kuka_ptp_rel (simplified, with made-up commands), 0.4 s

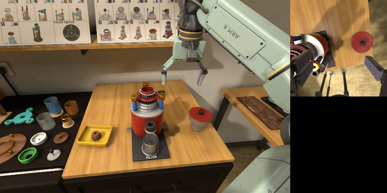R joints 68 114 -62 90 -67 112 -139, 674 -137 234, 8 -1 -100, -14 -99 0, 108. Torso joints 618. Base. Head -1 35. Camera 244 -1 475, 82 -2 -57, -2 -100 0

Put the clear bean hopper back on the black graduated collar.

PTP_REL {A1 8.53, A2 -5.97, A3 -1.03, A4 4.27, A5 -7.16, A6 -5.13, A7 -4.03}
GRIP(120.0)
